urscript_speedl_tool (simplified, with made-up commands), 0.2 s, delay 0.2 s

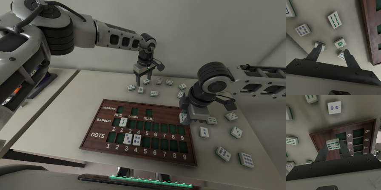R 174 361 183, 0 100 0, -13 0 -99, 39. L 6 369 416, -5 100 5, -75 0 -66, 72. Base. Head 5 50. Camera 441, 0 77 64, 100 0 0

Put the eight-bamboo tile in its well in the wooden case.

right: speedl(in_tool([-0.041, 0.038, 0.039, 0.00, 0.00, 0.00]), a=5)
right: rq_move(186)
left: speedl(in_tool([-0.040, -0.043, 0.057, 0.03, -0.02, 0.21]), a=5)
left: rq_move(89)
set_base([0.000, 0.000, 0.00])
set_head([0.00, 0.00])
